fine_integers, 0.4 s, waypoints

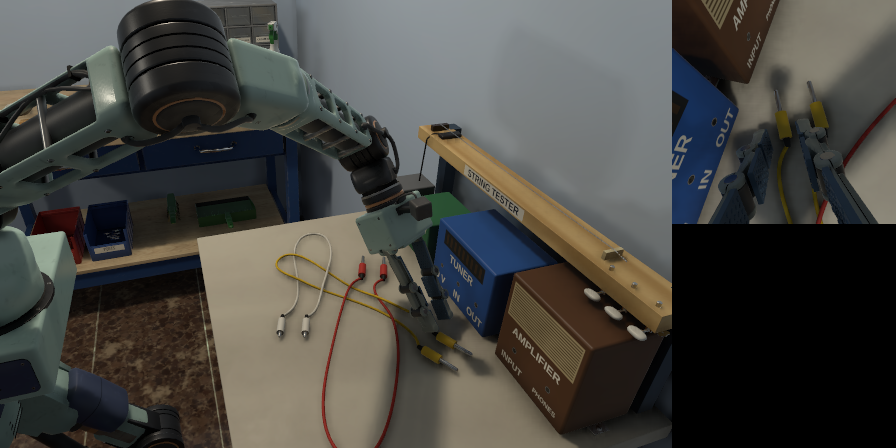R 628 -106 867, 27 -50 -82, -87 -49 1, 28. Camera 302 -615 1390, 26 81 -53, 95 -31 1
62820,-10596,86651,23589,-13770,7341,2772

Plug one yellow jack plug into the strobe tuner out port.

63678,-11850,84598,23625,-13849,7387,2775
